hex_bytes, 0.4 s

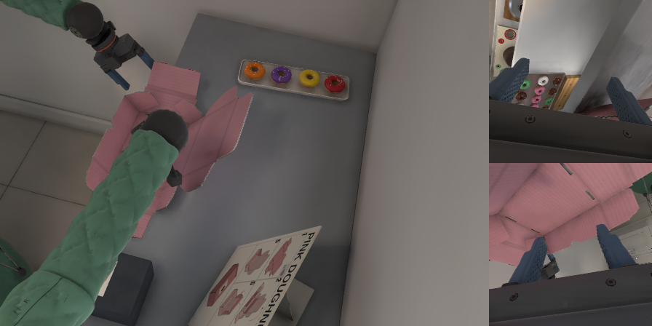R -146 952 659, -29 86 41, -70 10 -71, 66. L -198 1080 986, 60 79 -14, 80 -61 -1, 101. Base. Camera 1889, 7 83 55, 100 -8 0

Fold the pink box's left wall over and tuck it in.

7CA84663A928599A7B71A800800800800800800144800800800
